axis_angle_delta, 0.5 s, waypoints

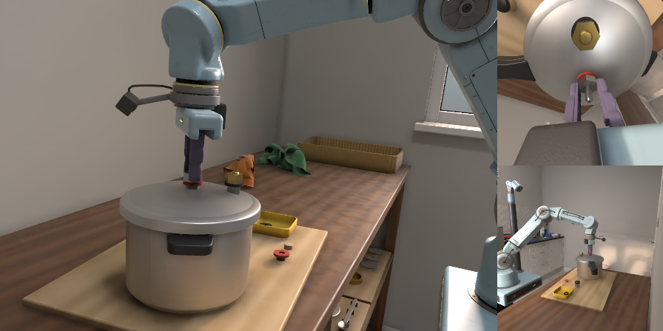R 549 314 192, 1 0 -100, -69 72 -1, 22. Camera 220 852 335, 40 -89 -21, -90 -42 8

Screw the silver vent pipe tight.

position: 0.4 -0.1 0.1; rotation: 0.00 -0.01 1.00 8.5; gripper: 3.4
